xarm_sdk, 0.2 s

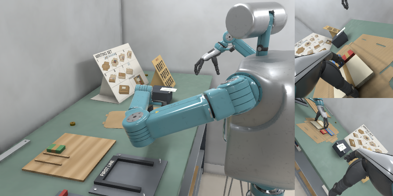R 472 -389 161, 0 0 -100, 82 58 0, 96, tips 15 -12 123, 21 106 124, 4 106 125. L 542 61 23, 8 -11 -99, -58 81 -14, 95, tips 15 8 124, 21 -102 125, 4 -103 125. Base. Camera -193 1021 583, 57 -74 -35, -79 -61 -1
right.set_servo_cartesian([472.2, -389.0, 161.5, -179.9, 0.1, 125.3])
right.set_gripper_position(850)
right.move_thumb(15.1, -12.0, 123.1)
right.move_index(21.2, 105.6, 124.3)
right.move_middle(4.1, 106.3, 125.3)
left.set_servo_cartesian([541.6, 60.9, 22.5, -172.1, 0.0, -144.5])
left.set_gripper_position(843)
left.move_thumb(15.1, 8.2, 124.2)
left.move_index(21.3, -101.6, 125.4)
left.move_middle(4.1, -102.5, 125.0)
base.move(0.0, 0.0, 0.0)

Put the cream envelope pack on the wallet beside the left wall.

right.move_thumb(15.0, -12.0, 123.1)
left.set_servo_cartesian([544.9, 56.7, 23.5, -172.1, 0.0, -144.5])
left.set_gripper_position(837)
left.move_thumb(15.3, 7.4, 124.5)
left.move_index(21.2, -101.5, 125.5)
left.move_middle(4.0, -103.0, 125.0)
base.move(0.0, 0.1, 0.0)
